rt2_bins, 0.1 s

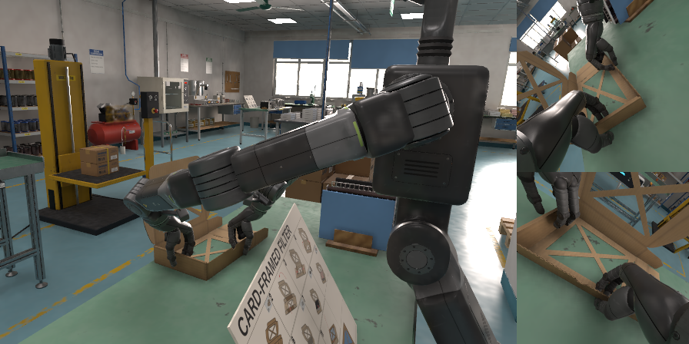R 445 -56 14, -16 12 -98, 98 -8 -17, 1, tips 16 35 124, 27 50 123, 5 51 122, -10 43 56, -22 42 51. L 544 118 42, 0 0 -100, 7 100 0, 29, tips 16 -24 124, 24 -69 125, 6 -68 125, -10 -40 67, -22 -40 57. Base. Camera -6 856 502, 40 -89 -23, -91 -41 4

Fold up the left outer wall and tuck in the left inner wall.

0 128 127 139 128 129 128 213 128 123 128 128 135 128 128 134 129 128 127 129 128 127 129 127 127 136 130 126 132 176 128 128 128 128 128 128 128 128 128 128 128 128 128 128 128 128 128 128
